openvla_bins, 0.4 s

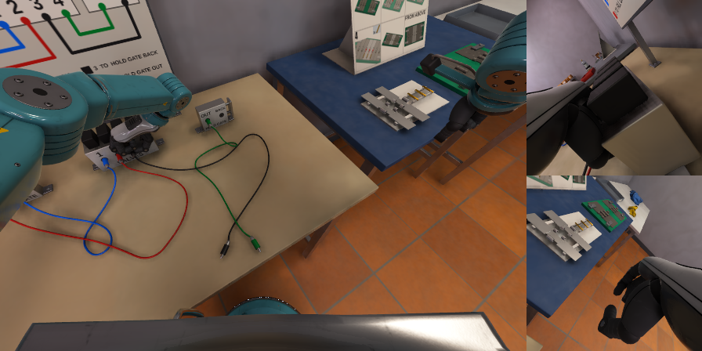R 374 -81 433, 0 56 83, 86 -43 29, 10, tips 17 29 106, 18 65 107, 6 44 74. L -367 -59 599, -31 62 72, 77 -28 57, 0, tips 14 -37 105, 19 -56 108, 7 -45 63. Base. Head -1 56. Camera 494, 0 -56 -83

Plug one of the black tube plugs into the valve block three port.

128 128 128 128 128 128 28 128 128 128 128 128 128 128 128 128 131 132 125 128 128 128 0 128 128 128 128 128 128 128 128 128 128 128 128 128 128
